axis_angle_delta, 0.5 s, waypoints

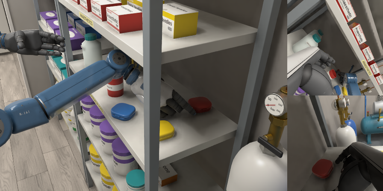R 893 -382 24, 74 0 -67, 0 -100 0, 69, tips 21 4 177, 21 128 179, 9 62 105, -14 57 94, -31 56 85. L 504 26 196, 25 -97 4, -96 -24 12, 136, tips 21 15 175, 30 -148 177, 6 -149 178, -18 -150 173, -40 -147 146. Camera 383 -1058 555, 40 76 -51, 88 -47 -1

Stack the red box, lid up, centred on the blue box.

right position: 5.4 -2.8 -0.1; rotation: -0.04 -0.03 -1.00 3.5; gripper: 7.2; thumb: 0.0 -0.2 0.0; index: 0.0 0.2 -0.1; middle: 0.0 0.0 -0.1; ring: 0.0 0.0 0.0; little: 0.0 0.0 0.0
left position: 0.0 0.0 0.0; rotation: -0.04 -0.99 0.17 0.1
